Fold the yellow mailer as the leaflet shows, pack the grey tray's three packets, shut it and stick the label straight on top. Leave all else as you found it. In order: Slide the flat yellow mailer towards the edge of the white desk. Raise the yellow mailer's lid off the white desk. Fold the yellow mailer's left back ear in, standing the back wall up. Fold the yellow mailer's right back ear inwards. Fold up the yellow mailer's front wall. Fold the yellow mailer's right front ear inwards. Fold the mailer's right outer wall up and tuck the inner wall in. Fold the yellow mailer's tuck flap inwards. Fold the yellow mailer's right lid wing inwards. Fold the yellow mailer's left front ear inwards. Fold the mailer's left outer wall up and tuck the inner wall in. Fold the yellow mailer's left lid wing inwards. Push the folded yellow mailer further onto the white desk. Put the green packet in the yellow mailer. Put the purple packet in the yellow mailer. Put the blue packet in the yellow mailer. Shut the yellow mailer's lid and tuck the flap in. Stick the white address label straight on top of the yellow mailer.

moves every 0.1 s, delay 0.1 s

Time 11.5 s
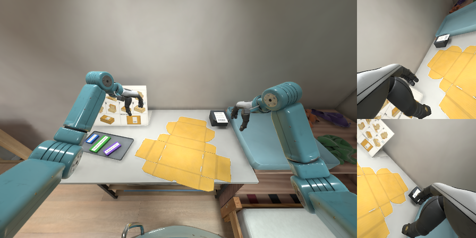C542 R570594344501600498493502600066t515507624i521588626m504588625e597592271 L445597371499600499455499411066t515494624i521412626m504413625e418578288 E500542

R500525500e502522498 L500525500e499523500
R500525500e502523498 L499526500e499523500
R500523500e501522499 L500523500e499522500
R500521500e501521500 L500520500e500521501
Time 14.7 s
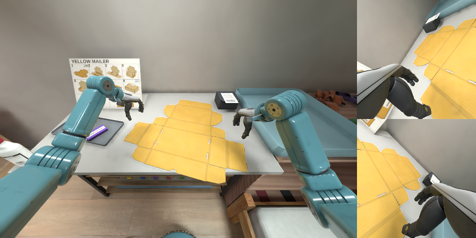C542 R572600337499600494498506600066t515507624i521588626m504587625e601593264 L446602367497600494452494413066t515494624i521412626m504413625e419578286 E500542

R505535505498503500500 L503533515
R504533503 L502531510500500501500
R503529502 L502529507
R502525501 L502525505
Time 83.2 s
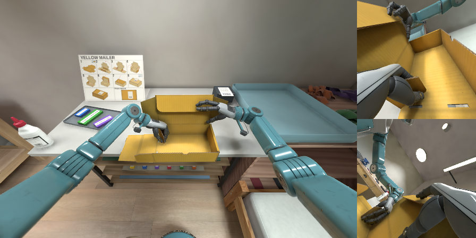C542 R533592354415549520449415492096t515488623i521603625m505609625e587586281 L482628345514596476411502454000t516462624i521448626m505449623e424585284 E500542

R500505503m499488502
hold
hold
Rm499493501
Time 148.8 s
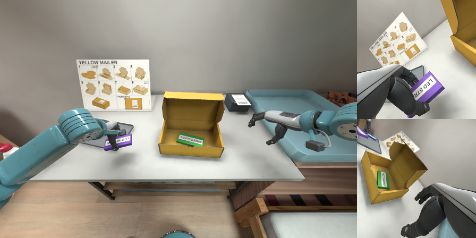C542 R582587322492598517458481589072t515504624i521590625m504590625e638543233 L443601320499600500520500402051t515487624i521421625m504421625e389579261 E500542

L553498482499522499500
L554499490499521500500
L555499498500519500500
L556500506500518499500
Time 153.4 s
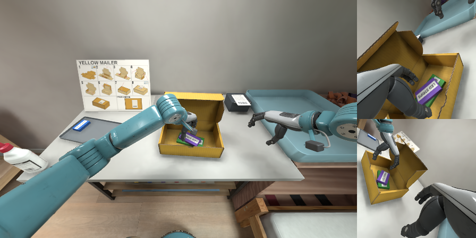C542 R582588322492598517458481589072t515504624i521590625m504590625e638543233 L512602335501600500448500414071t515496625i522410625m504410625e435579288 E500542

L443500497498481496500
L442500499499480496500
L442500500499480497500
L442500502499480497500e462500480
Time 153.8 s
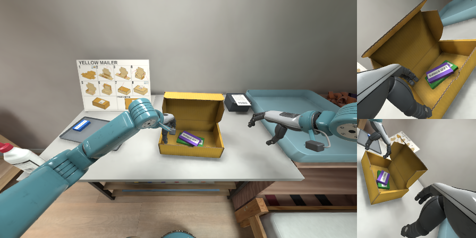C542 R582587322492598517458481589072t515504624i521590625m504590625e638543233 L489602333507600499473501404071t515496625i522410625m504411625e419584281 E500542

L442500503500480497500e463498479
L443501503500481497500e466498478
L445501504500482497500e469497478
L446501506500482497500
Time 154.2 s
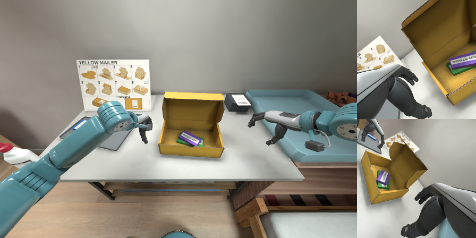C542 R582587322492598517458481589072t515504624i521590625m504590625e638543233 L465602334512599502502501400071t515496625i522410625m504410625e403584272 E500542

L446501507500481497500
L446501508501481497500
L446502509501482497500
L447503510501482497500
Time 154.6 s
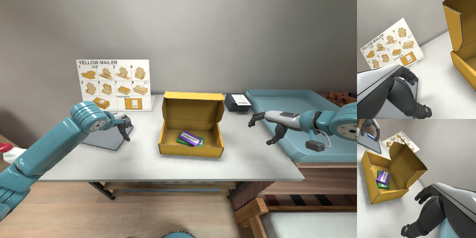C542 R582587322492598517458481589072t515504624i521590625m504590625e638543233 L442602337516599506529501404071t515496625i522410625m504410625e392582263 E500542

L448503511502482497500
L448502512502482498500
L448503513502483498500e489491491
L448503515502483498500
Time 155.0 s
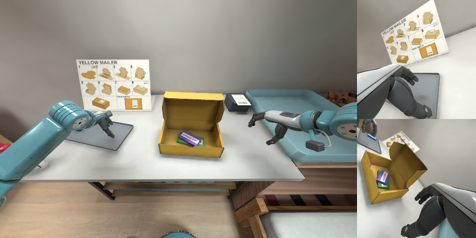C542 R582587322492598517458481589072t515504624i521590625m504590625e638543233 L417603343518597513556501417071t515496625i522410625m504410625e384578255 E500542

L449503516502483498500
L450504517502482498500
L450504519503483498500
L450504520503483498500
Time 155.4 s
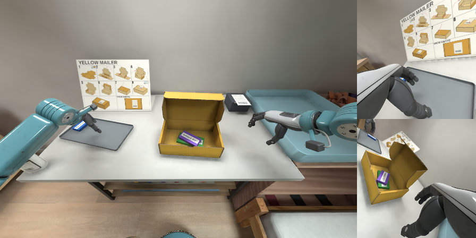C542 R582587322492598517458481589072t515504624i521590625m504590625e638543233 L398605349518596519573500431071t515496625i522410625m504410625e383577255 E500542

L451504521503483498500
L452504523503483499500
L453505525503484499500
L454505526503484499500
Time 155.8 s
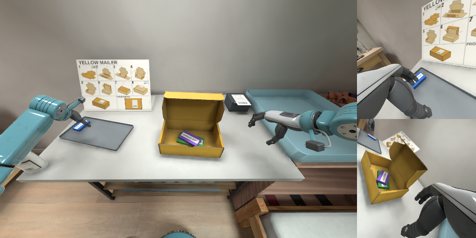C542 R582587322492598517458481589072t515504624i521590625m504590625e638543233 L374606359515595528589500454071t515496625i522410625m504410625e388576263 E500542

L455505527503484499500
L464504522503488500500
L482502512502494501500
hold
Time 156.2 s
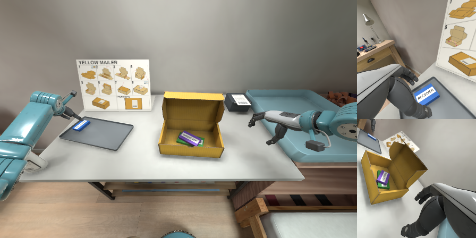C542 R582587322492598517458481589072t515504624i521590625m504590625e638543233 L357609369511593534596499472071t515496625i522410625m504410625e394570274 E500542

hold
hold
hold
hold
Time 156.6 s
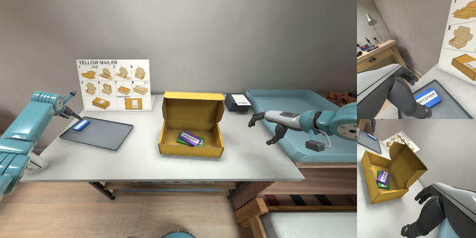C542 R582587322492598517458481589072t515504624i521590625m504590625e638543233 L357608369510593534596500472071t515496625i522410625m504410625e395570275 E500542

L501513501
L502526501500499500500
L502530501
L500525500
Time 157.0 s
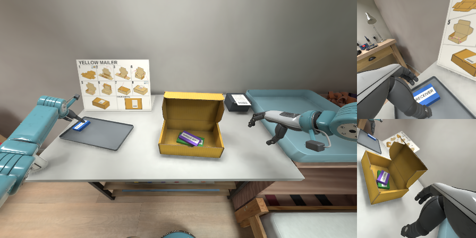C542 R582587322492598517458481589072t515504624i521590625m504590625e638543233 L357615369510593534596500473071t515496625i522410625m504410625e396572275 E500542

L500520500
L500517500
L500514500
L500511500
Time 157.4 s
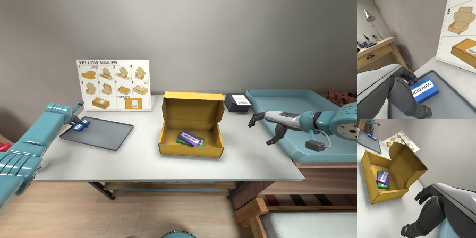C542 R582587322492598517458481589072t515504624i521590625m504590625e638543233 L357623370509593535596500473071t515496625i522410625m504410625e398574276 E500542

hold
L500502500
hold
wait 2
L499500500t500496500i500505500m500505500
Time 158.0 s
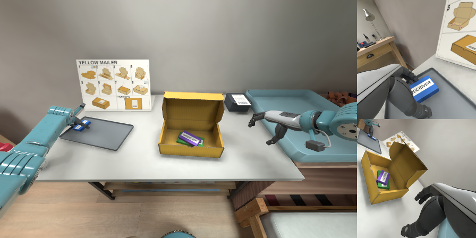C542 R582587322492598517458481589072t515504624i521590625m504590625e638543233 L357626369510593535596500473071t515496625i522410625m504410625e399574277 E500542

L498500500
L497499501t500496500i500505500m500505500
L497499502t500496500i500505500m500505500
L497500501t500496500i500505500m500505500
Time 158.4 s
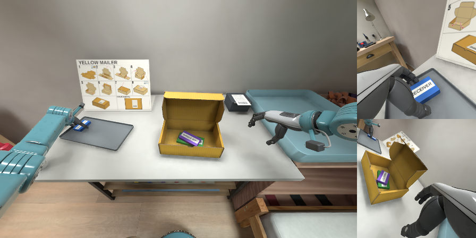C542 R582587322492598517458481589072t515504624i521590625m504590625e638543233 L356626370510593535596500473061t515492625i521416625m504416626e400573278 E500542

L498500500t500496500i500505500m500505500
L497500500t500496500i500505500m500505500
L497500501t500496500i500505500m500505500
Lt500496500i500505500m500505500
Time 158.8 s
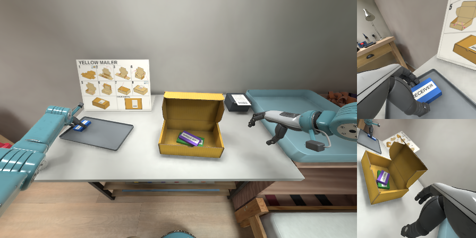C542 R582587322492598517458481589072t515504624i521590625m504590625e638543233 L355626370510593535596500473050t515488625i521422625m504422626e400572279 E500542

Lt500501500i500501500m500505500
Lt500497500i500501500m500501500
Lt500492499i500503499m500501499
Lt501487499i499506499m500502499
L500489500
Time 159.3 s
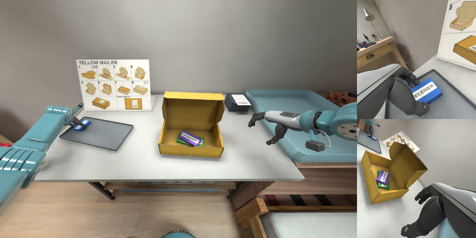C542 R582587322492598517458481589072t515504624i521590625m504590625e638543233 L355626370510593535596500473049t515488625i521424625m504424626e400572279 E500542

L500471500i500508499m500505499
L500462500i500508499e487492493
L500466499t500489499
L503475498500501500500
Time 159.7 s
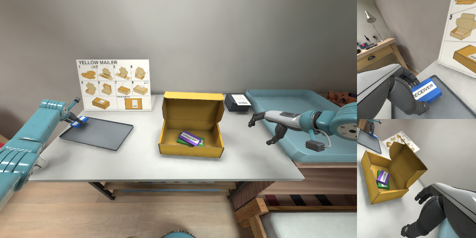C542 R582587322492598517458481589072t515504624i521590625m504590625e638543233 L355616370509593535596500473047t515486625i521424625m504424625e397570277 E500542

L509484496500503500500
L517490493500505500500
L525491490500507499500
L533492486500510499500
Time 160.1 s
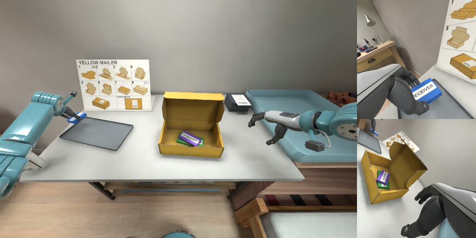C542 R582587322492598517458481589072t515504624i521590625m504590625e638543233 L359608368510593534595501469047t515486625i521424625m504424625e393571272 E500542

L541493483499512500500
L546494481499513500500
L550494480500515500500e488506477
L552495479500516499500
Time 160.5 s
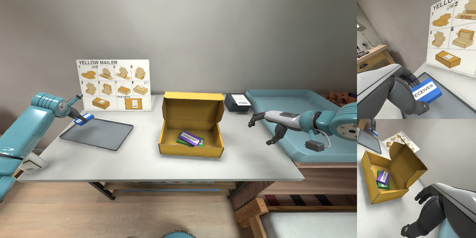C542 R582587322492598517458481589072t515504624i521590625m504590625e638543233 L375605362515594532589501455047t515486625i521424625m504424625e388576263 E500542

L553496479499516499500
L553496481499515499500
L554496482500516499500
L554497482500516499500
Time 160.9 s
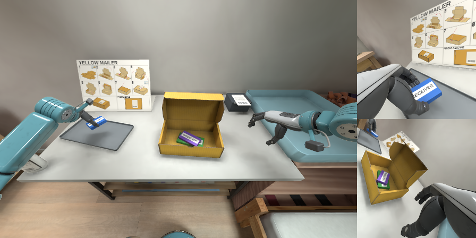C542 R582588322492598517458481589072t515504624i521590625m504590625e638543233 L397603353522594527577501436047t515486625i521424625m504424625e385579256 E500542

L554498481499516500500
L554498483499516500500e503504502
L554498484500516499500
L554497484500516499500
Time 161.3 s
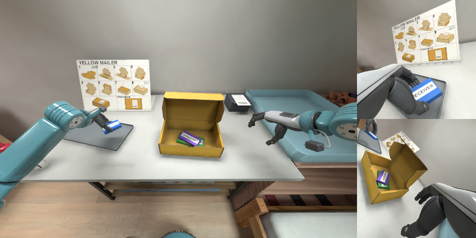C542 R582587322492598517458481589072t515504624i521590625m504590625e638543233 L423602344528594521558500418047t515486625i521424625m504424625e387582255 E500542

L555498485500516499500
L555498486500516499500
L555499488500517500500
L556499489499517500500
